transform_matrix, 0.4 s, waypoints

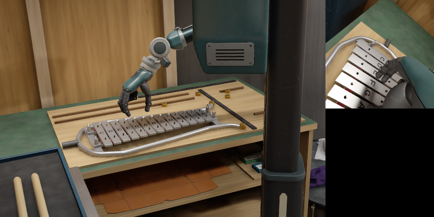R 358 -345 98, -5 2 -100, 87 50 -3, 52, tips 15 15 125, 24 82 126, 6 82 126, -10 41 66, -21 39 59. Base. Camera -10 1125 692, 18 -91 -37, -98 -17 -5
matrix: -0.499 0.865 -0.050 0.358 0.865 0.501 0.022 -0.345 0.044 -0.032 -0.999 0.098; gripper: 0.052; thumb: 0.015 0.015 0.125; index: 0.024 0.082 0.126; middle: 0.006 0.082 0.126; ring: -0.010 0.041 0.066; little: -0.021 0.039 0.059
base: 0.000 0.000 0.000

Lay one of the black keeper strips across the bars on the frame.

matrix: -0.504 0.863 -0.030 0.280 0.863 0.504 0.018 -0.391 0.031 -0.016 -0.999 0.098; gripper: 0.025; thumb: 0.015 0.027 0.125; index: 0.024 0.067 0.126; middle: 0.006 0.068 0.126; little: -0.021 0.039 0.060
